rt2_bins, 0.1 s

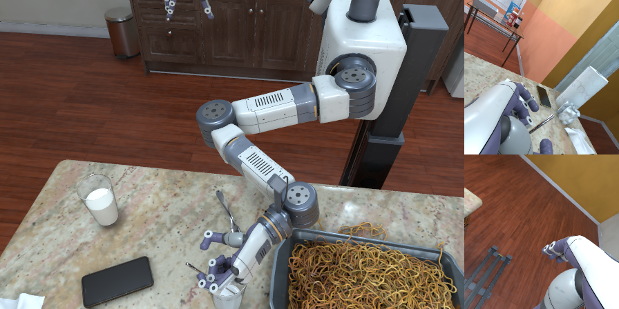R 520 6 347, 0 0 -100, 100 0 0, 96, tips 15 -12 123, 21 106 124, 4 106 125, -13 107 122, -28 104 102. L 372 676 202, 96 9 -28, 9 -100 0, 27, tips 16 -18 106, 16 -77 107, 6 -43 74, -10 -40 66, -21 -39 59. Camera 264 971 811, 10 -68 -73, -99 -14 0

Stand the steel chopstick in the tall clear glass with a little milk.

0 128 128 128 128 128 128 0 128 128 128 128 128 128 128 128 128 128 128 128 128 128 128 124 127 131 128 128 128 182 128 128 128 128 128 128 128 128 128 128 128 128 128 128 128
